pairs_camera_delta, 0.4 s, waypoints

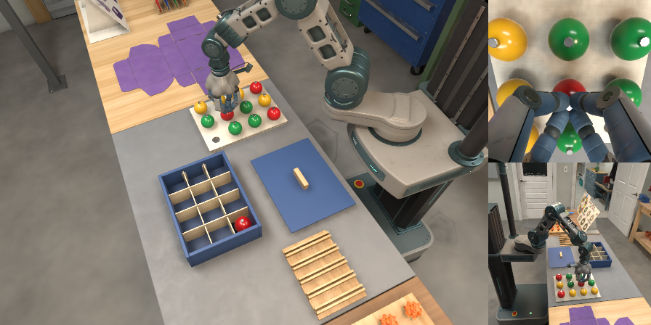R -64 -196 1194, 6 57 82, -36 78 -52, 6, tips 0 -13 157, 13 0 157, 0 12 158, -14 0 158. Base. Camera 931, -7 -57 -82

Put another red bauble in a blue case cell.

position x=-1 y=-9 z=-12 rotation rx=+0.0 ry=+0.1 rz=+0.0 grip=-6 thumb thumb_x=+0 thumb_y=+2 thumb_z=-1 index index_x=-3 index_y=+0 index_z=-2 middle middle_x=+0 middle_y=-4 middle_z=-1 ring ring_x=+3 ring_y=+0 ring_z=-1 | base forward=+0 left=+0 turn_left=+0.0
